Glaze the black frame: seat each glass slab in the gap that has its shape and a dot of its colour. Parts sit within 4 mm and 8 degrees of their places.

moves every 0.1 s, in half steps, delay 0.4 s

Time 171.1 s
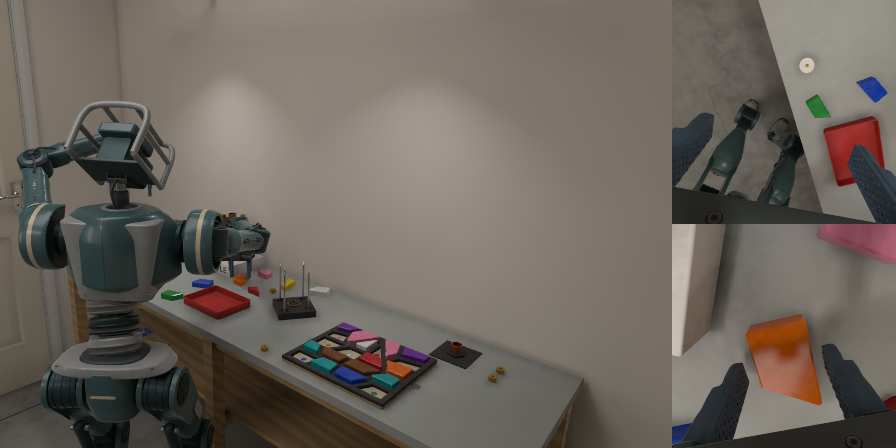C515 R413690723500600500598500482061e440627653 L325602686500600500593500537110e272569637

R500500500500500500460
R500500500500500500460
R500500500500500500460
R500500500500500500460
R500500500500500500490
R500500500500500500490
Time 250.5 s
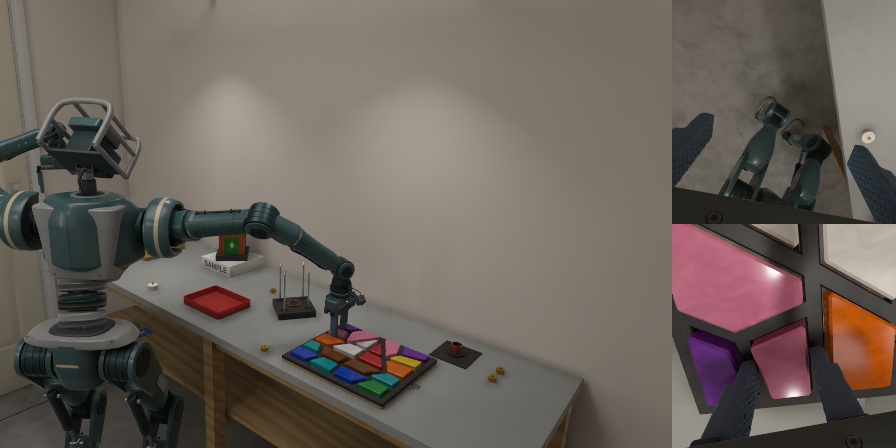C515 R513687611500600500447500415042e456592585 L258602696500600500590500543110e207577649

R500494500
hold
hold
R493490500500498500540
R483476501500494500540
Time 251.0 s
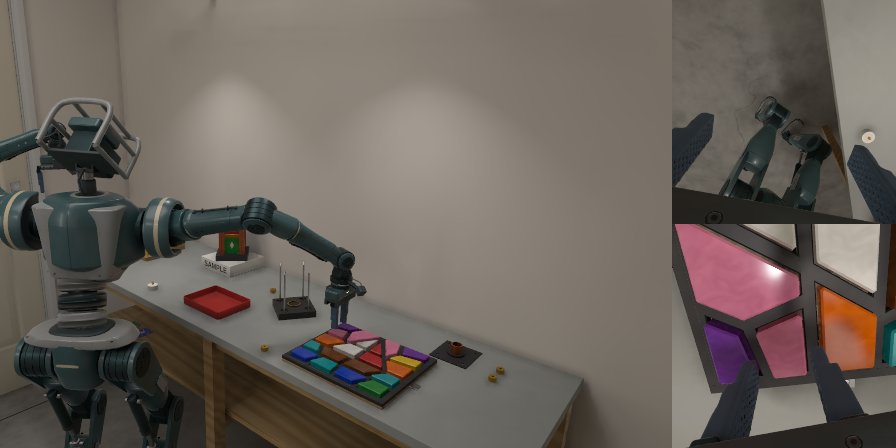C515 R513680611500600500447500415042e454588583 L258602696500600500590500543110e207577649

R458456503500488500540e474466466
R432440503500480500540
R402424508502470501540
R380418509502464501537
R372420511501462503500e418434446
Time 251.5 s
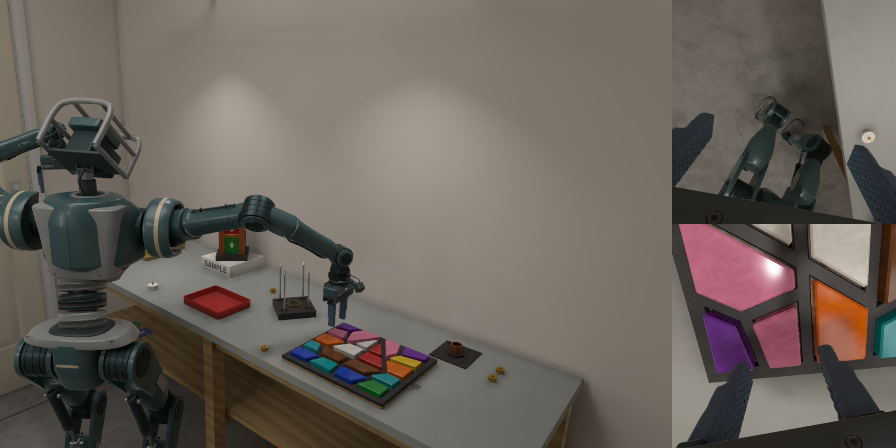C515 R511677612500600500449500414059e453586582 L258602696500600500590500543110e207577649

R377430510501462503500e423454449
R406454508501470503500e445492448
R438474506501480503500e474558431
R455486508501486503500e495610424
R469490505502490501500e499598448
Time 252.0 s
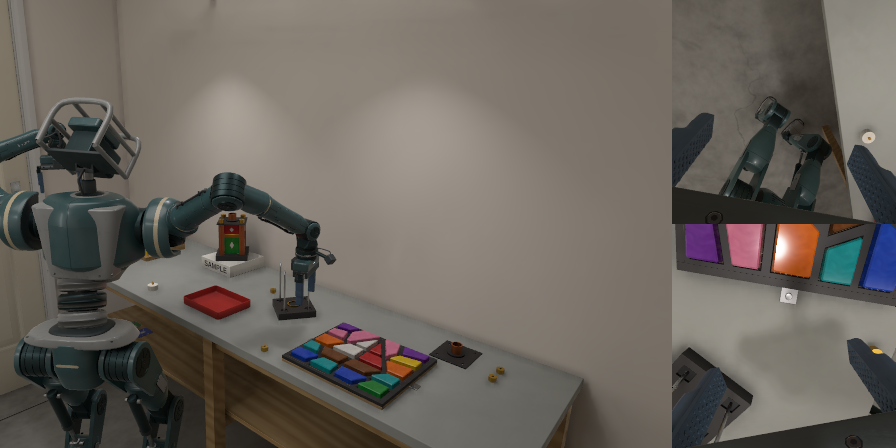C515 R483657614501600500476500403104e436569569 L258602696500600500590500543110e207577649

R480496502500494500500e499560474
Re501526491
R497500501499498502500
hold
hold
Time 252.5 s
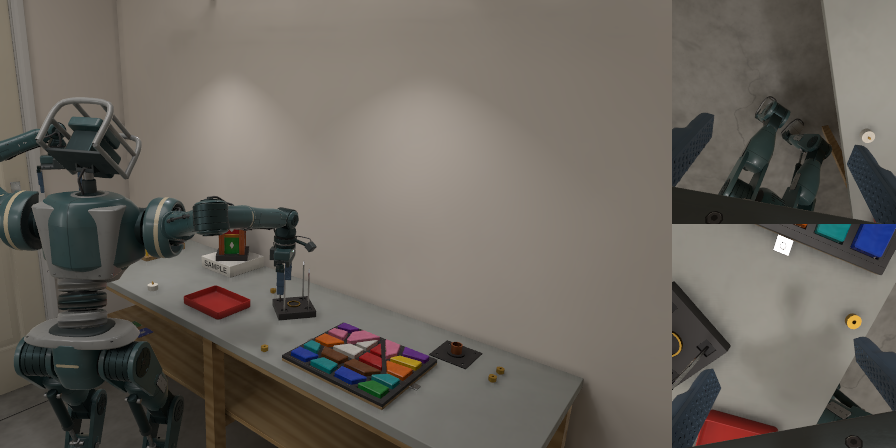C515 R469651615500600501491501400110e429582553 L258602696500600500590500543110e207577649

hold
hold
hold
hold
hold
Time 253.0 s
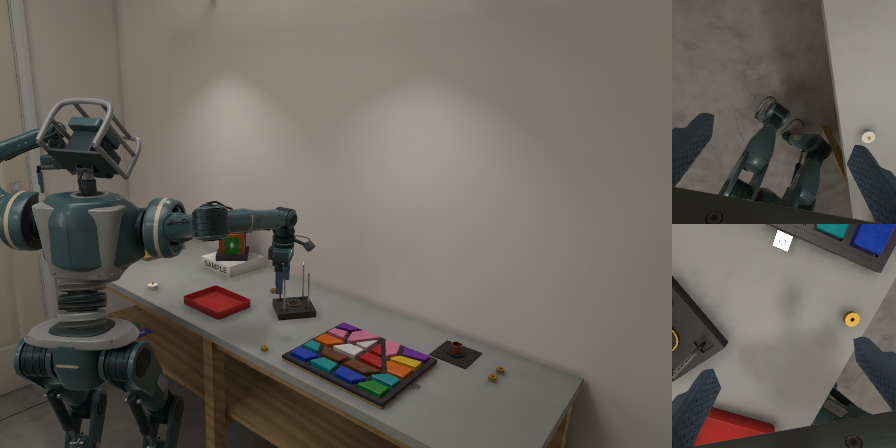C515 R468651615500600500492500400110e429586552 L258602696500600500590500543110e207577649

hold
hold
hold
hold
hold
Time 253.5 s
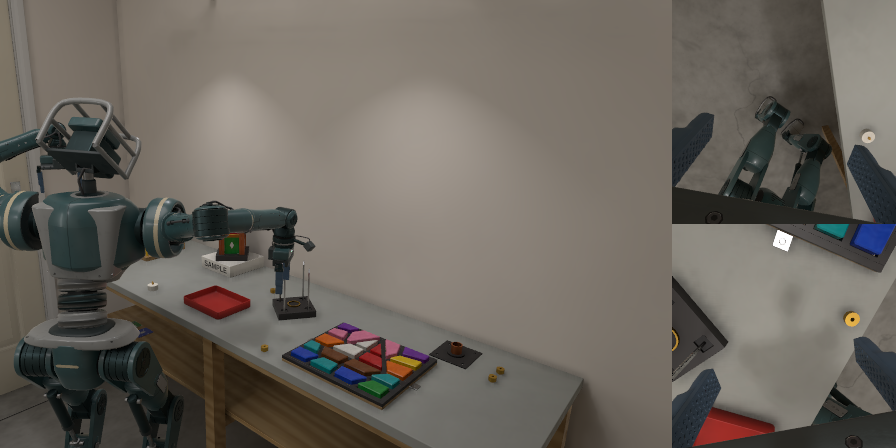C515 R468651615500600500492500400110e429586552 L258602696500600500590500543110e207577649

done
